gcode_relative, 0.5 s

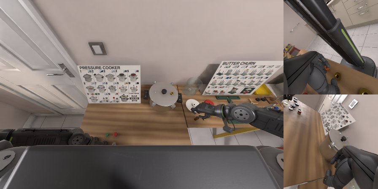R 307 -315 173, -1 0 -100, 65 76 0, 8, tips 15 25 91, 14 54 92, 5 36 62, -8 33 55, -18 33 50. L 129 233 28, 0 0 -100, 50 87 1, 20, tips 14 -17 90, 14 -62 91, 5 -37 63, -8 -34 56, -18 -33 50. Base. Head 0 58. Camera 120 0 695, 53 0 -85, 0 -100 0

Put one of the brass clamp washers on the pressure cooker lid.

T1 G91 G1 X-0.3 Y-0.1 Z0.1 A0.0 B0.0 C0.0 S8.0
T2 G91 G1 X1.9 Y0.4 Z-31.4 A-0.5 B0.5 C-0.5 S20.0
